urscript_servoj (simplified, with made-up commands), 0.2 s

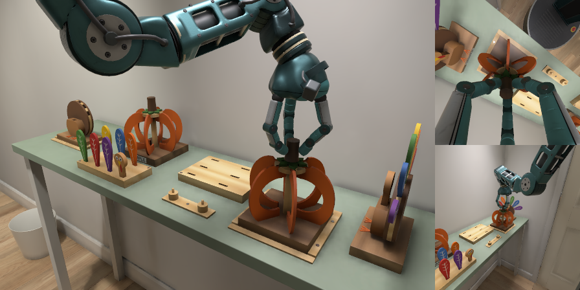R joints 16 21 85 -35 -86 -121, 493 -184 166, -1 1 -100, -19 98 1, 24, tips 0 -21 151, 16 9 151, -19 11 151. Torso joints 830. Base. Camera 18 -446 381, 68 63 -37, 68 -73 -1
servoj([0.2844, 0.3724, 1.4754, -0.6040, -1.5060, -2.1129])
rq_move(213)
set_thumb([0.000, -0.021, 0.151])
set_index([0.016, 0.009, 0.151])
set_middle([-0.019, 0.011, 0.151])
set_torso([0.830])
set_base([0.000, 0.000, 0.0000])

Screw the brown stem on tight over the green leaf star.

servoj([0.3383, 0.2902, 1.6006, -0.3588, -1.2877, -2.5938])
rq_move(219)
set_thumb([0.000, -0.017, 0.152])
set_index([0.016, 0.009, 0.153])
set_middle([-0.015, 0.009, 0.153])
set_base([0.000, 0.000, 0.0005])
